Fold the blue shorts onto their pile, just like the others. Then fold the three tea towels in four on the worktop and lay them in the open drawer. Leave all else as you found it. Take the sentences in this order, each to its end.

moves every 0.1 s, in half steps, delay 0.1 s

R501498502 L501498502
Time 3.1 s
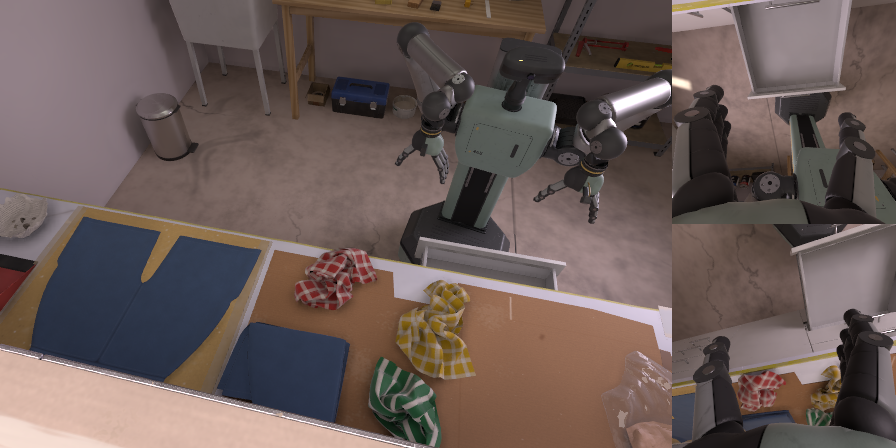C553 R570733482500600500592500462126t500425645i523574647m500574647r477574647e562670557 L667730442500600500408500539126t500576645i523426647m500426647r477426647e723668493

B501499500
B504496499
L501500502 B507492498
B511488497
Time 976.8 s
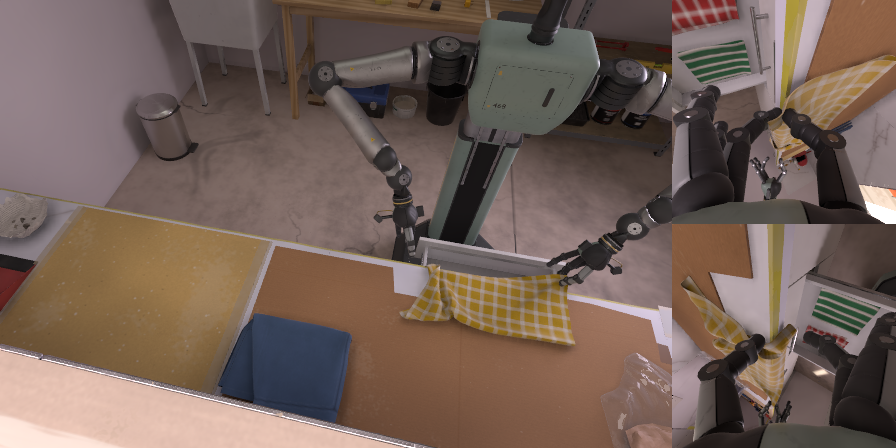C553 R561774434521582447500554584045t500468645i523601631m500531647r477601631e495676515 L673773405442576471481453414000t500507645i523423645m500491648r477423646e771677457

R488496510489488505500
R491498511488488503500
R491498511488488503500
R491496511488488503500
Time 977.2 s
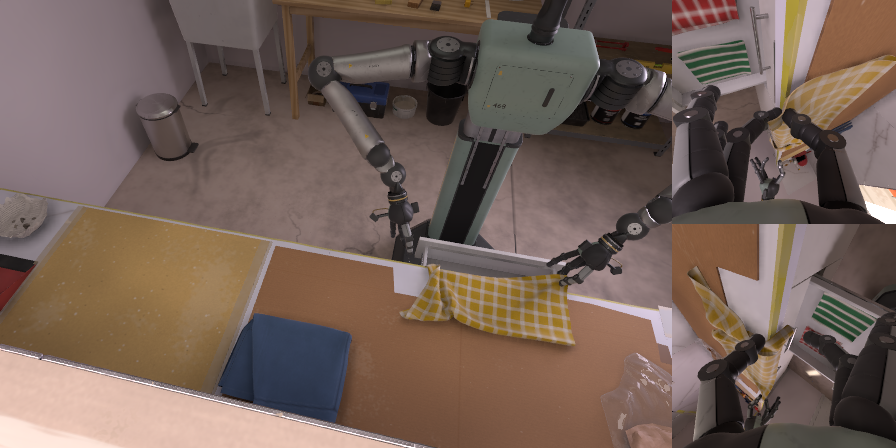C553 R558773436524578442489562578045t500468645i523601631m500531647r477601631e494677524 L673773405442576471481453414000t500507645i523423645m500491648r477423646e771677457

R491496511488488501500
R491498511488488501500
R491498511488488501500
R490496509486488502500
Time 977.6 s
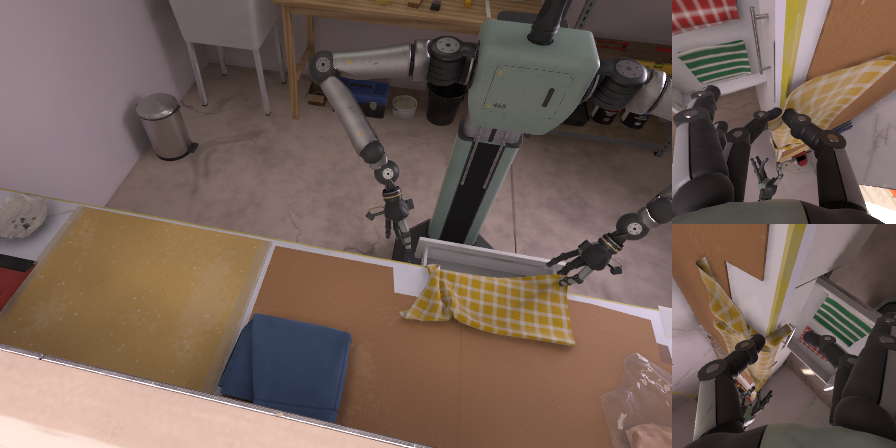C553 R557773437528574438482567572045t500468645i523601631m500531647r477601631e494677529 L673773405442576471481453414000t500507645i523423645m500491648r477423646e771677457

R490496509487488504500
R492498509488488503500
R494498508490490501500
R494498508490492501500
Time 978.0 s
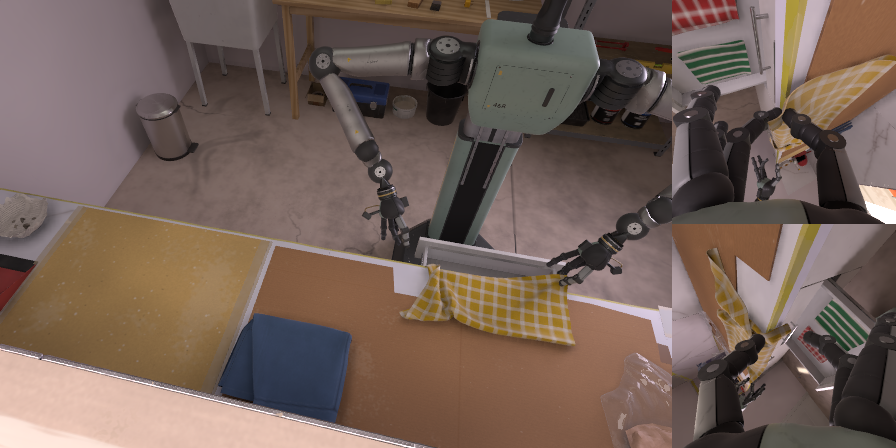C553 R554772439533568434474574563045t500468645i523601631m500531647r477601631e494676535 L673773405442576471481453414000t500507645i523423645m500491648r477423646e771677457

R494498508490492503500
R497498505494494502500
R499498502496496499500
hold
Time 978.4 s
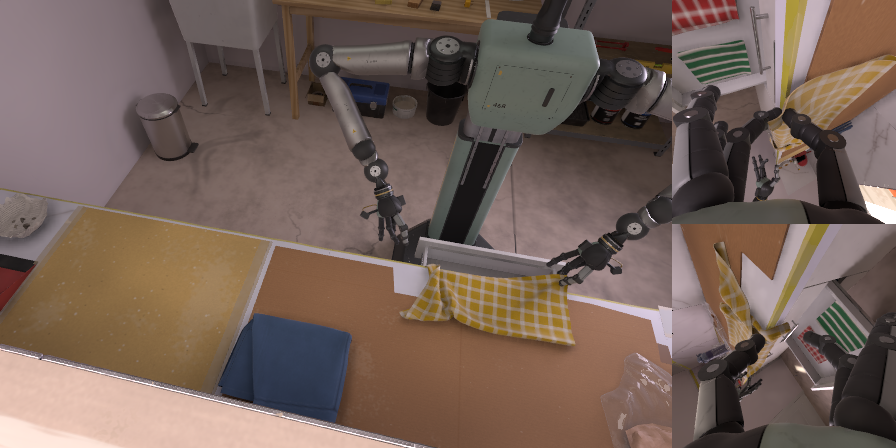C553 R554772440535565432471576558045t500468645i523601631m500531646r477601631e494676537 L673773405442576471481453414000t500507645i523423645m500491648r477423646e771677457

hold
hold
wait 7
R502498501501500502500
R502496501503500503500
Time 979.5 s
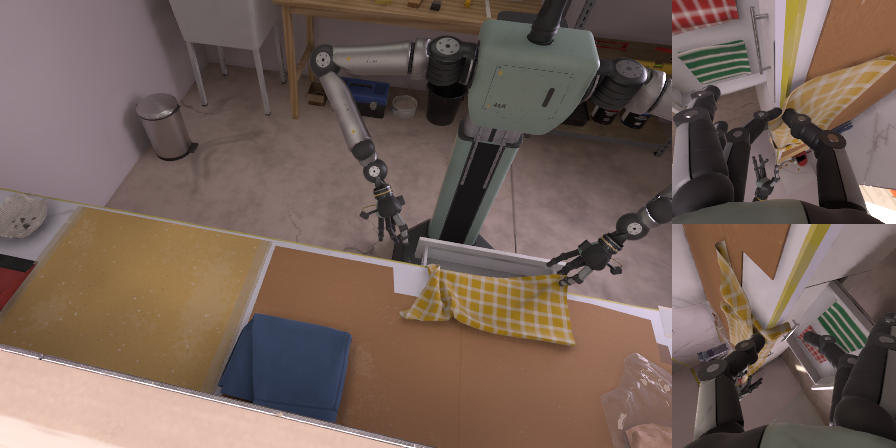C553 R554772440535564432471577557045t500468645i523601631m500531647r477601631e494676537 L673773405442576471481453414000t500507645i523423645m500491648r477423646e771677457

R502494499505500503500
R504494499505500503500
R506494498505500503500
R506492498507500504500
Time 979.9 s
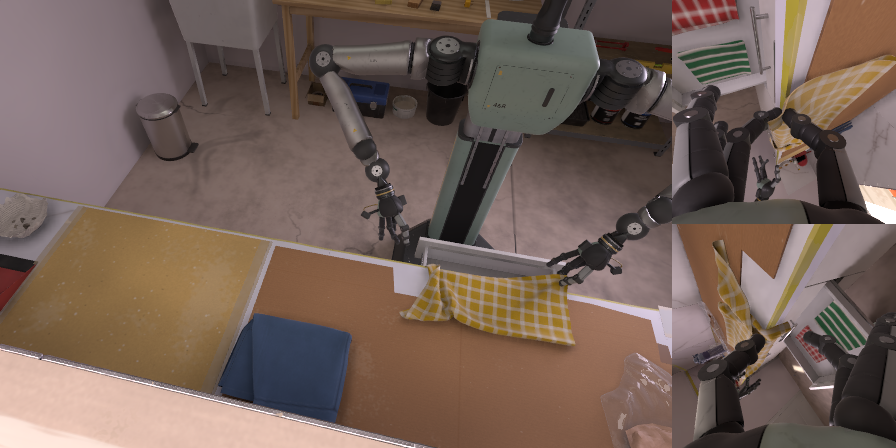C553 R554771439534568435469574560045t500468645i523601631m500531646r477601631e494676536 L673773405442576471481453414000t500507645i523423645m500491648r477423646e771677457

R508490498509500504500
R509490495509500504500
R509492495510500505500
R509490495512500507500
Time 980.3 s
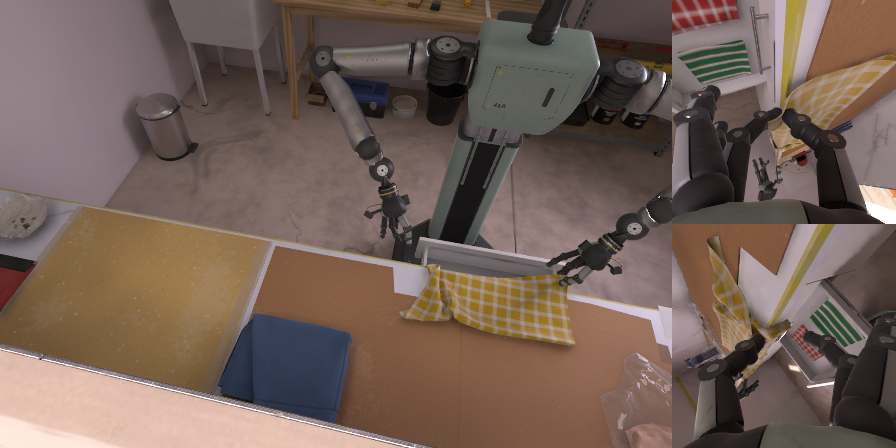C553 R556769438532573439467569565045t500468645i523601631m500531647r477601631e494676535 L673773405442576471481453414000t500507645i523423645m500491648r477423646e771677457

R511488495512498507500
R511490495512500507500
R511490495512500507500e500500465
R508490493512500507500e501502462
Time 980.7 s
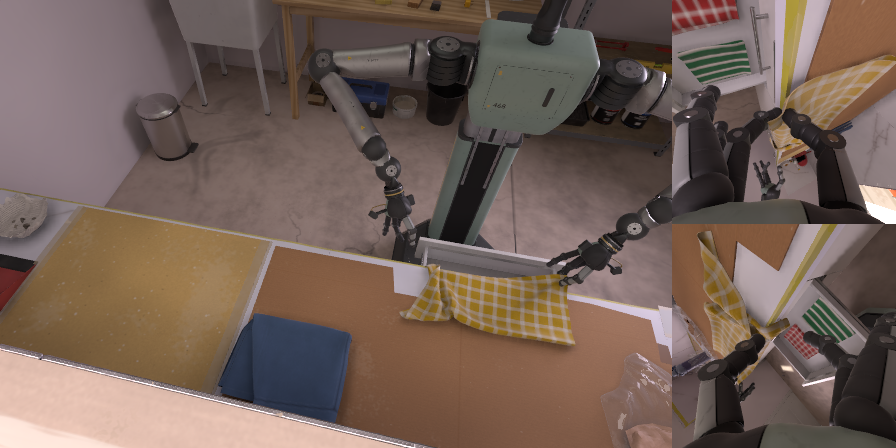C553 R558767437528580447463560571045t500468645i523601631m500531646r477601631e494675527 L673773405442576471481453414000t500507645i523423645m500491648r477423646e771677457

R509492495514500506500
R510492493512500507500
R510494493512500507500
R510494493512500507500
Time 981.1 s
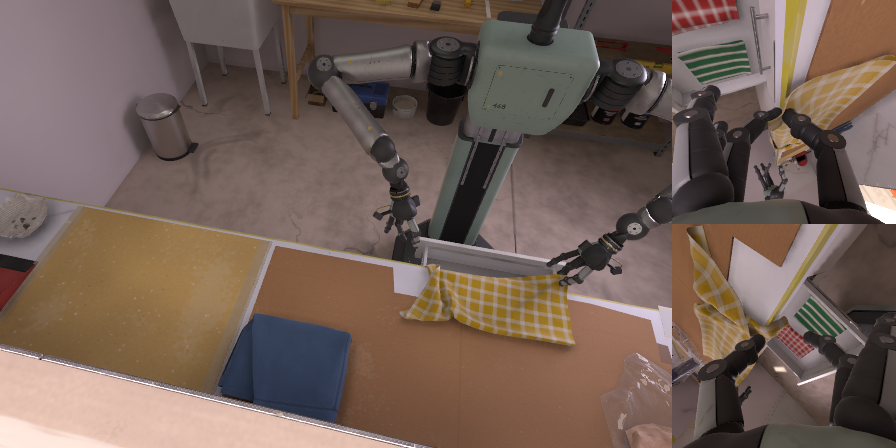C553 R560766435524586454461552576045t500468645i523601631m500531646r477601631e494674520 L673773405442576471481453414000t500507645i523423645m500491648r477423646e771678457

R510494493513500509500
R511496495515500508500
R510496493514500506500
R510496493512498507500
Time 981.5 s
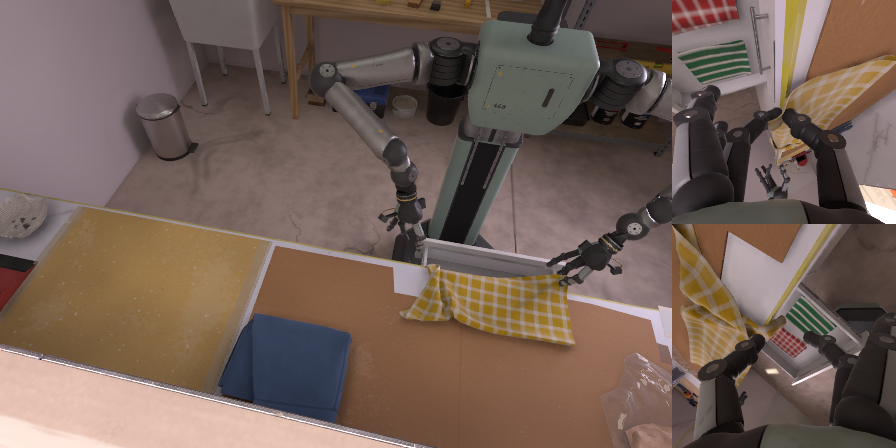C553 R562765434519591464459541581045t500468645i523601631m500531646r477601631e496673508 L673773405442576471481453414000t500507645i523423645m500491648r477423646e771677457

R510498493512500507500
R511500495512500507500
R510500493512500507500
R510498493512500507500
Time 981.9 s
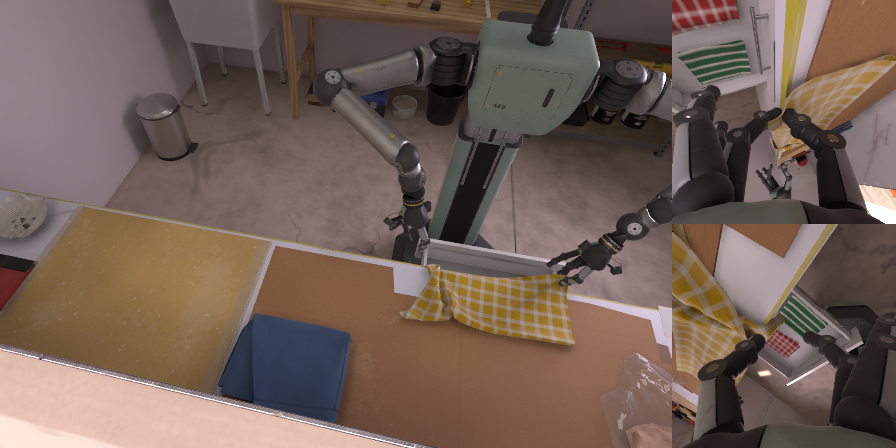C553 R564765432515595472456531584045t500468645i523601631m500531646r477601631e499671497 L673773405442576471481453414000t500507645i523423645m500491648r477423646e771677458

R510498493512500507500
R510500493512500507500
R512500490512500507500
R512500490512500507500
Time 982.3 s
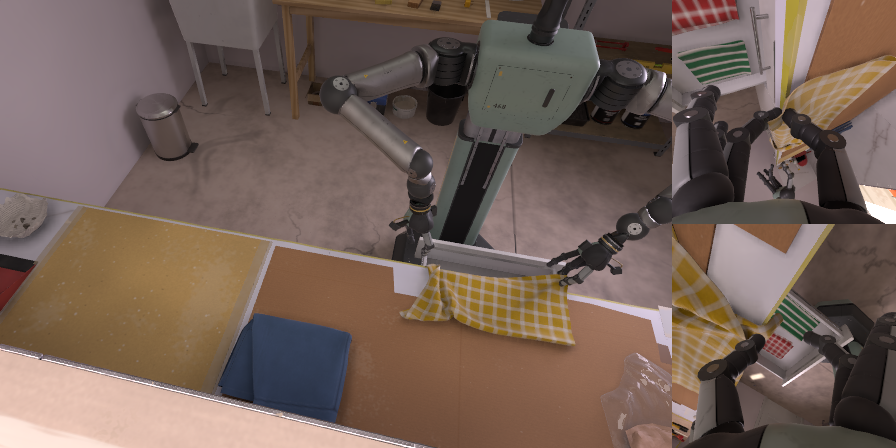C553 R567766430510598482455521587045t500468645i523601631m500531646r477601631e504669486 L673773405442576471481453414000t500507645i523423645m500491648r477423646e771677458

R510502493512500507500
R510502493512500507500
R510502493512500507500
R510502493514500506500
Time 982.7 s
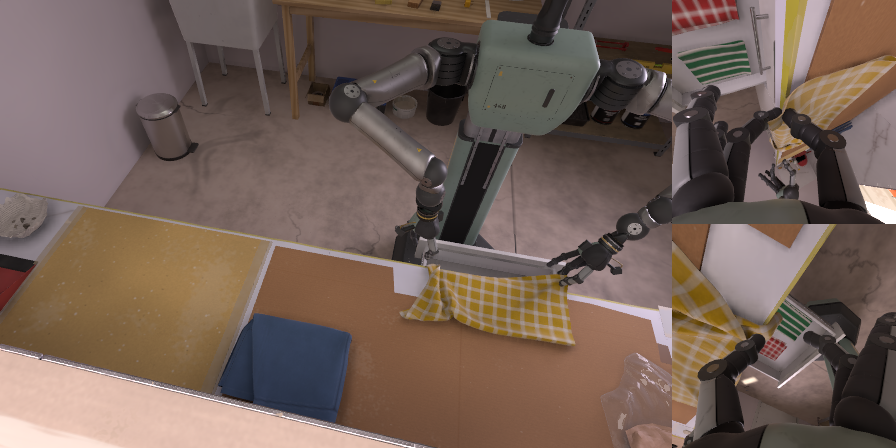C553 R569766428504600493454509589045t500468645i523601631m500531646r477601631e512668474 L673773405442576471481453414000t500507645i523423645m500491648r477423646e771677458

R510502491514500506500
R510504491512500507500
R508504493512500507500
R507504496510500507500e535490465
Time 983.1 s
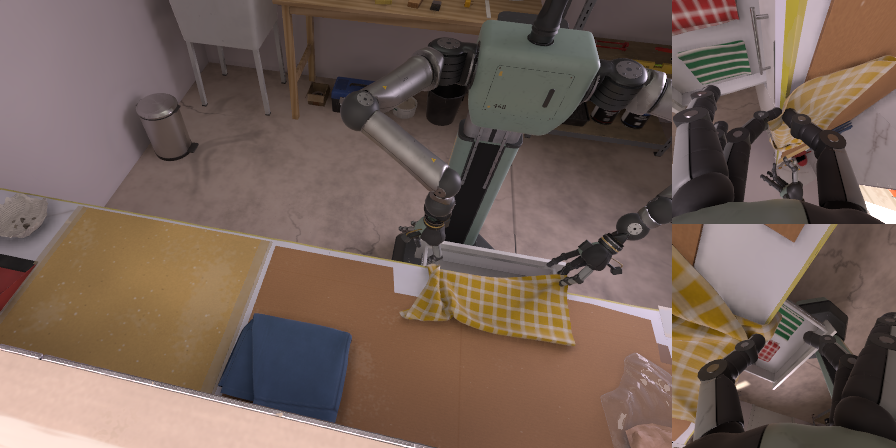C553 R571767426500600502454498589045t500468645i523601631m500531646r477601631e517667467 L673774405442576471481453414000t500507645i523423645m500491648r477423646e771677458

R507508496506500505500e529488473
R505512496502500501500e523490481
R504518499
R501524498
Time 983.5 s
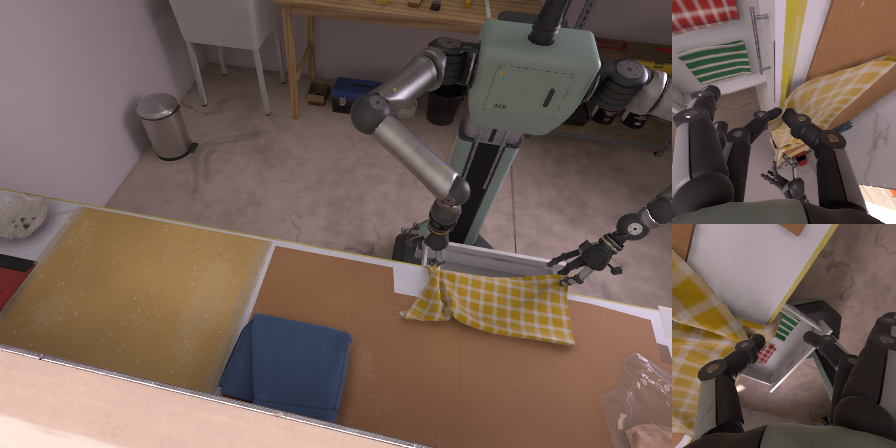C553 R573770425497600506455493589045t500468645i523601631m500531646r477601631e523665462 L673774405442576471481453414000t500507645i523423645m500491648r477423646e771677458

R502524499 L499498502
R502520499
R502516499
R501512502
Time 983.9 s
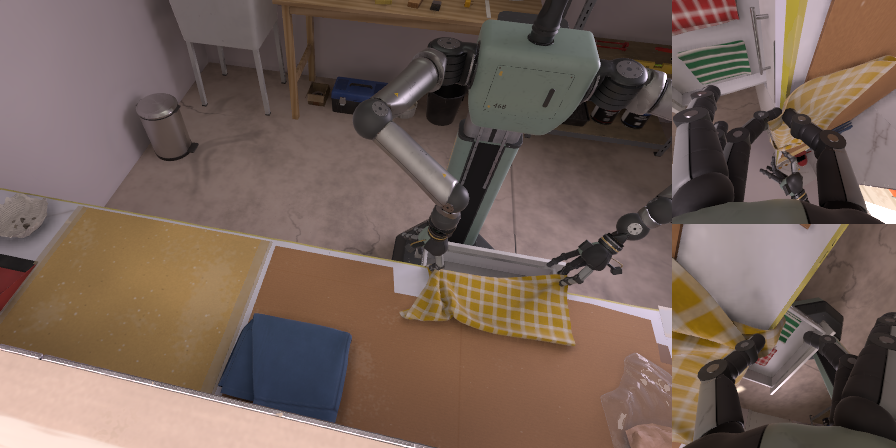C553 R574775424497600506455493589045t500468645i523601631m500531646r477601631e525669460 L673774405442576471481453414000t500507645i523423645m500491648r477423646e771677458

hold
R499502502
hold
hold
hold
hold
hold
Rt500499500
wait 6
R496502501
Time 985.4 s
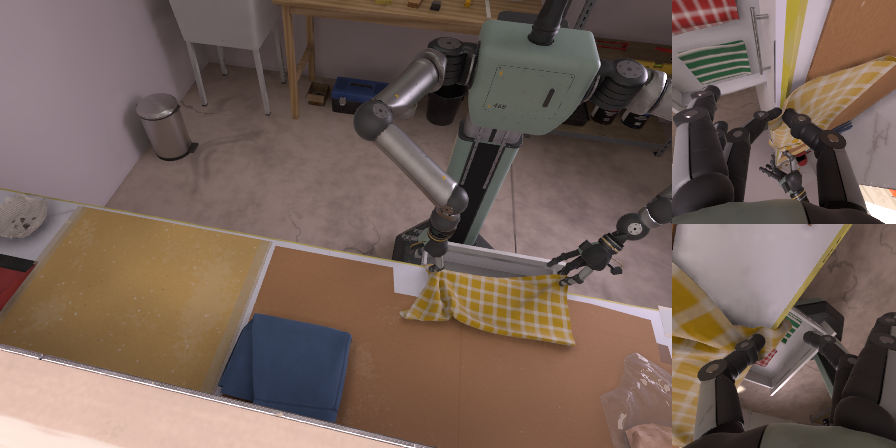C553 R574776424497600506455493589045t500468645i523601631m500531646r477601631e525669460 L673774405442576471481453414000t500507645i523423645m500491648r477423646e771677458

hold
R496502501
R491502498
R486502496
